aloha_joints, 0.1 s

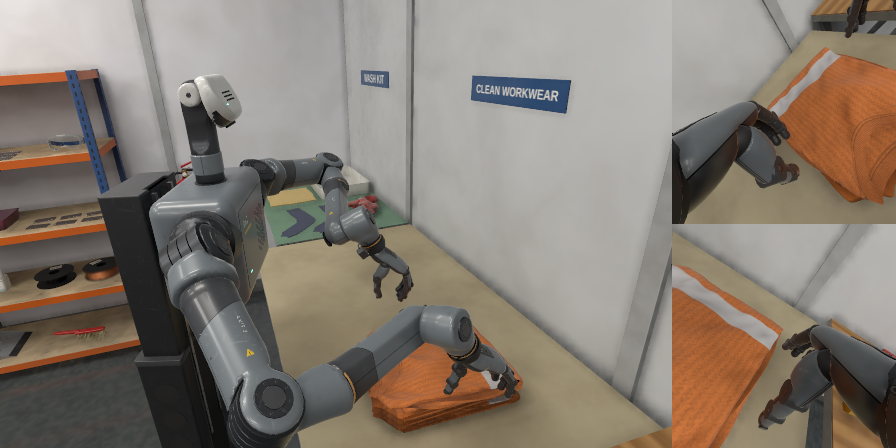R joints 32 57 -47 107 46 -56 42, 593 -178 133, -10 11 -99, 97 24 -7, 96, tips 17 -11 123, 29 105 124, 6 105 125, -18 105 121. L joints 62 66 -82 140 40 -80 97, 444 96 190, -15 0 -99, -99 -7 15, 40, tips 17 -18 123, 26 -75 124, 6 -75 124, -15 -75 121. Torso joints 733. Base. Camera 356 -856 791, -4 92 -38, 100 2 -6
[1.074, 1.159, -1.430, 2.435, 0.691, -1.405, 1.697, 0.42, 0.017, -0.018, 0.123, 0.026, -0.075, 0.124, 0.006, -0.075, 0.124, -0.015, -0.075, 0.121, 0.559, 0.986, -0.817, 1.875, 0.803, -0.984, 0.730, 1.00, 0.017, -0.011, 0.123, 0.029, 0.105, 0.124, 0.006, 0.105, 0.125, -0.018, 0.105, 0.121, 0.733, 0.000, 0.000, 0.000]

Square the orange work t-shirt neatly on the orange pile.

[1.074, 1.159, -1.430, 2.435, 0.692, -1.404, 1.697, 0.42, 0.017, -0.018, 0.123, 0.026, -0.075, 0.124, 0.006, -0.075, 0.124, -0.015, -0.075, 0.121, 0.541, 0.959, -0.826, 1.825, 0.772, -0.931, 0.722, 1.00, 0.017, -0.011, 0.123, 0.029, 0.105, 0.124, 0.006, 0.104, 0.125, -0.018, 0.105, 0.121, 0.733, 0.000, 0.000, 0.000]
